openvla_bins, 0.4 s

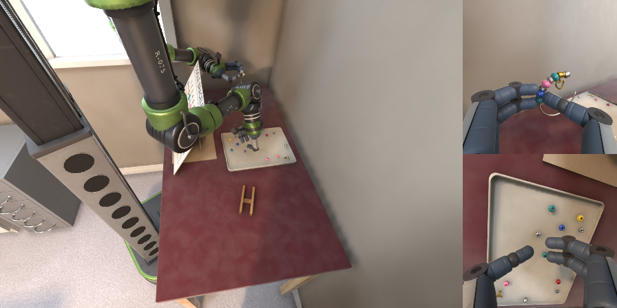R 65 -41 914, -12 54 83, -45 -78 44, 16, tips 0 -17 130, 12 16 130, -12 16 130. L 51 -371 987, 97 20 -14, -25 84 -49, 5, tips 0 12 128, 12 -11 130, -12 -10 130. Base. Camera 732, 2 -64 -77

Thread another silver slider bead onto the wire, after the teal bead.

128 135 141 109 171 162 32 128 128 128 128 128 128 128 128 128 128 128 128 128 128 128 0 128 128 128 128 128 128 128 128 128 128 128 128
